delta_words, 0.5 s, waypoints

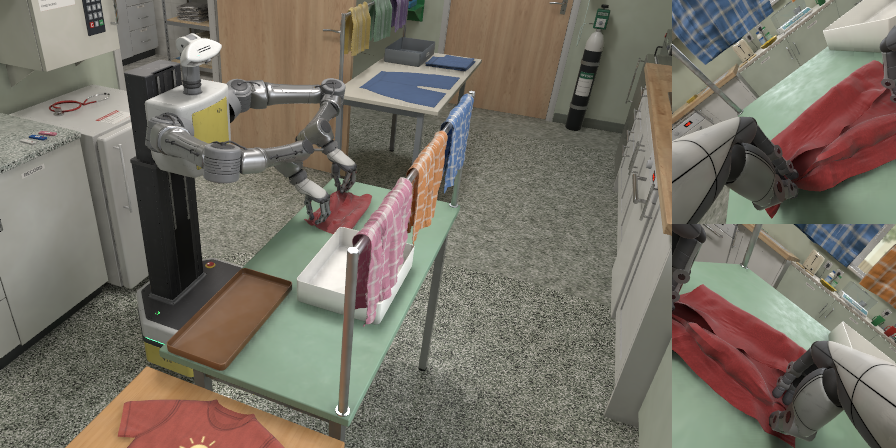R -24 1010 1731, 2 100 0, 92 -2 -39, 16, tips 15 30 135, 25 62 136, 7 62 136, -11 60 132. L 64 992 1916, 1 100 -3, -92 2 39, 0, tips 16 -36 135, 26 -50 134, 5 -52 136, -11 -52 132. Base. Camera 1847, 2 51 86, 100 -4 0

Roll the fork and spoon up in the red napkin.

R left 3 down 5 away 1 tipaway 0 close 15t502513500i499490499m500489500r500490500 L right 1 open 1t504466486i495513494m500510495r500500500
